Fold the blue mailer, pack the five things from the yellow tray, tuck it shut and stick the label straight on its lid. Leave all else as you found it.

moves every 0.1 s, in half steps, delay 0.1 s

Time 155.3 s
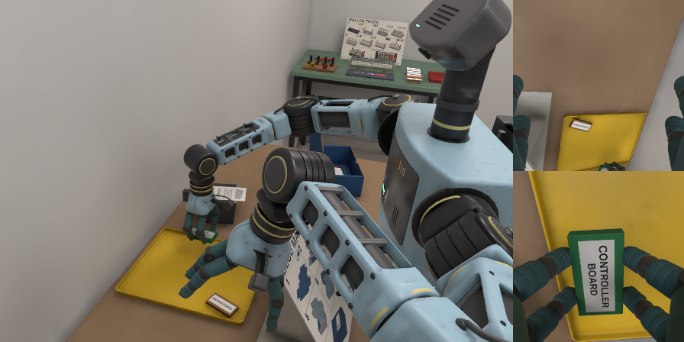C530 R471683484499600500463500407034t519474630i519524631m481526631r481476631e537610521 L497618363465594503407465508112t518566631i519435631m481434631r481566631e553581296

hold
hold
hold
hold
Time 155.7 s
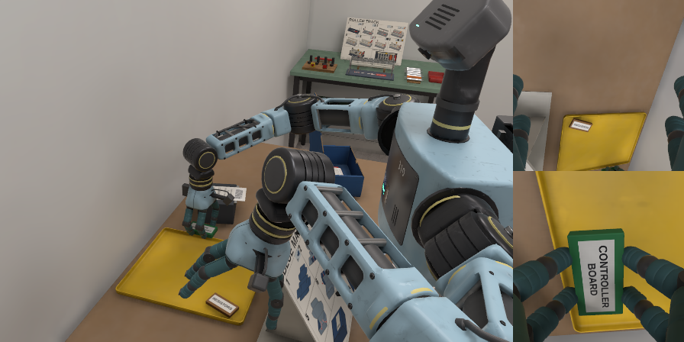C530 R471678484500600500463500407034t519474630i519524631m481526631r481476631e537609521 L497618363465594503407465508112t518566631i519435631m481434631r481566631e553581296

R503498501
R504498502
hold
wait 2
R526462529497516499500e521478529
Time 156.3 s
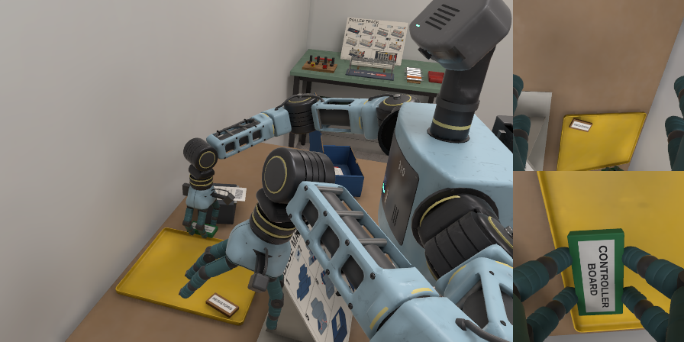C530 R472678485500600500463500407034t519474630i519524631m481526631r481476631e538609521 L497618363465594503407465508112t518566631i519435631m481434631r481566631e553581296

R549426559494532499500e553462561
R570398583492544498500
R583388592492550498500
R593392593491552497500
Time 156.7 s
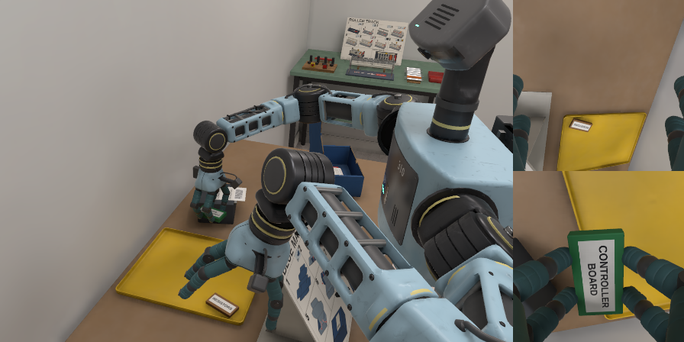C530 R478668493499600497448497414034t519474630i519524631m481526631r481476631e544604529 L497618363465594503407465508112t518566631i519435631m481434631r481566631e553581296

R602400592491552494500
R616414587490552492500
R628426584489552490500
R637438581489552490500
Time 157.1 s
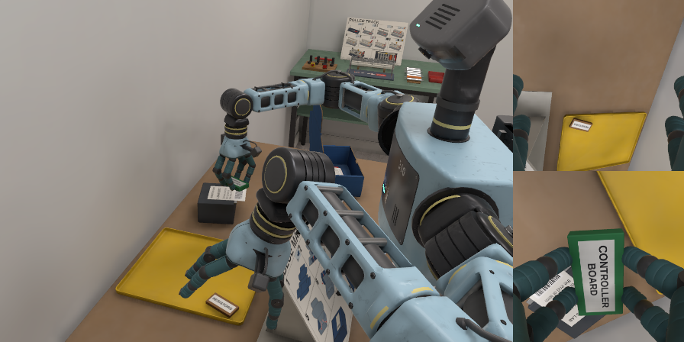C530 R494652507499600492426494433034t519474630i519524631m481526631r481476631e563598541 L497618363465594503407465508112t518566631i519435631m481434631r481566631e553581296

R644448576491552489500
R646452575491552489500
R647456574491552489500e661474492
R647456574489552490500e662480475
